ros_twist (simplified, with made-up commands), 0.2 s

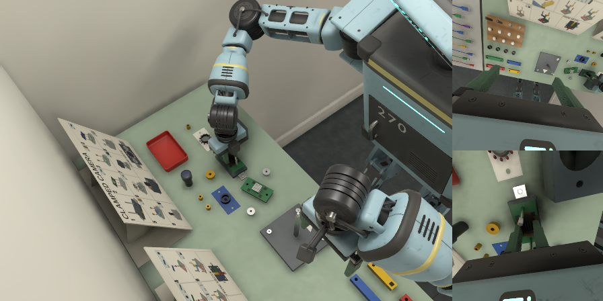R 399 -374 42, 0 0 -100, -100 0 0, 23. L 485 116 405, 0 0 -100, 0 -100 0, 110. Base. Camera 761 294 1208, -26 -50 -83, -81 58 -9

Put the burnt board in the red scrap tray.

right_twist: {linear: {x: 0.000, y: 0.000, z: 0.000}, angular: {x: 0.00, y: 0.00, z: 0.00}}
right_gripper: {position: 0.011}
left_twist: {linear: {x: 0.000, y: 0.000, z: 0.000}, angular: {x: 0.00, y: 0.00, z: 0.00}}
left_gripper: {position: 0.110}
cmd_vel: {linear: {x: 0.000, y: 0.000}, angular: {z: 0.00}}
